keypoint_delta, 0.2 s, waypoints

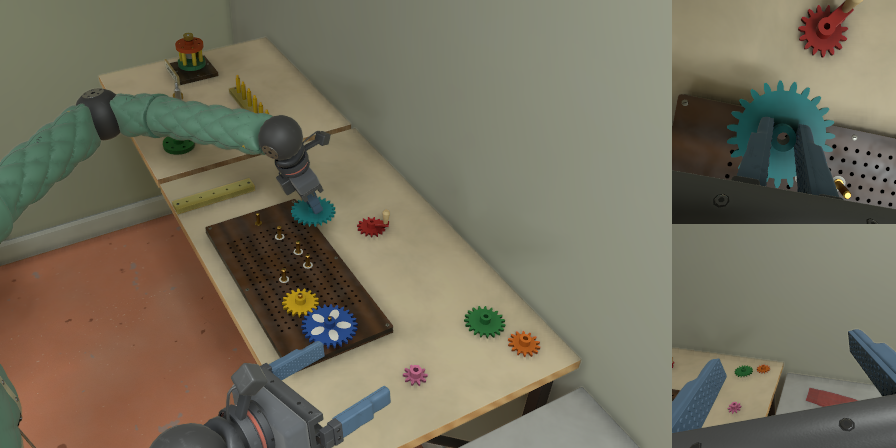R 16 696 538, 78 7 63, 62 -25 -74, 110. L -40 1023 1251, 30 94 16, 46 1 -89, 20. Base. Camera 1121, 1 65 76, 100 -1 0

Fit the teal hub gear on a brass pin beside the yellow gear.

R500500500 L479498447491500513510501478 B500500500
